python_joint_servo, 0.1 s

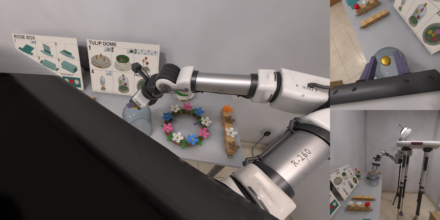R joints 30 107 -87 136 -84 38 11, 473 359 220, -10 68 -73, 99 14 0, 43. Torso joints 651. Base. Head 34 52. Camera 232 43 636, 51 35 -78, 56 -83 0
arm.servo_j([0.530, 1.860, -1.514, 2.380, -1.468, 0.660, 0.198])
arm.gripper.move(0.043)
torso.move(0.651)
base.move(0.000, 0.000, 0.000)
head.move(0.599, 0.901)

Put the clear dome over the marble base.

arm.servo_j([0.520, 1.849, -1.560, 2.387, -1.528, 0.634, 0.218])
arm.gripper.move(0.037)
